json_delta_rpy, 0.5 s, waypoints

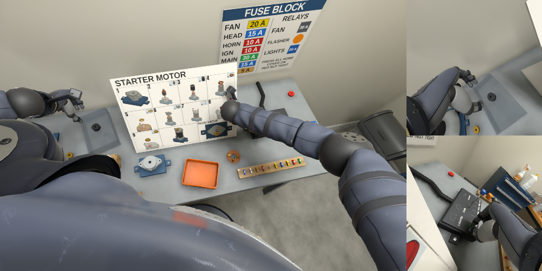R 538 -32 46, 12 -11 -99, 50 -85 16, 0, tips 15 42 123, 17 55 125, 7 45 62, -11 43 56, -22 42 51. L 276 573 161, 0 0 -100, -75 -66 0, 44, tips 15 -17 124, 23 -77 125, 6 -76 125, -10 -40 66, -21 -39 60. Base. Head 23 63. Camera 105 25 709, 42 18 -89, 39 -92 0

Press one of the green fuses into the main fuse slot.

{"right": {"position": {"x": -2.6, "y": 0.3, "z": -14.3}, "rotation": {"roll": -0.4, "pitch": 0.3, "yaw": 0.0}, "thumb": {"thumb_x": 5.1, "thumb_y": 31.4, "thumb_z": -17.0}, "index": {"index_x": 6.7, "index_y": -34.0, "index_z": -20.6}, "middle": {"middle_x": 0.0, "middle_y": 0.0, "middle_z": -0.2}, "ring": {"ring_x": 0.3, "ring_y": -0.1, "ring_z": 0.1}, "little": {"little_x": 0.6, "little_y": -0.4, "little_z": 0.3}}, "left": {"position": {"x": 2.6, "y": 0.3, "z": -0.7}, "rotation": {"roll": 0.0, "pitch": 0.1, "yaw": 0.0}, "thumb": {"thumb_x": -0.2, "thumb_y": 0.2, "thumb_z": 0.0}, "middle": {"middle_x": 0.0, "middle_y": 0.8, "middle_z": 0.5}, "ring": {"ring_x": 0.0, "ring_y": 0.0, "ring_z": 0.4}, "little": {"little_x": 0.6, "little_y": 0.4, "little_z": 0.1}}, "base": {"forward": 0.1, "left": 0.0, "turn_left": 0.0}, "head": {"pan": -0.1, "tilt": -0.1}}
